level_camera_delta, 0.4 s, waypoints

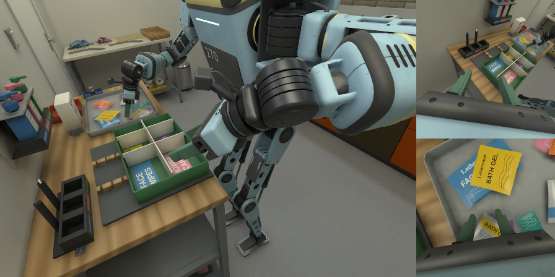R -436 498 943, -36 93 -11, -27 1 96, 43. L -67 256 340, -76 57 32, 38 -2 93, 60. Base. Camera 1352, -5 59 81, 100 9 0

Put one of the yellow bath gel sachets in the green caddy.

R500518500500500500500 L500500500 B500500500
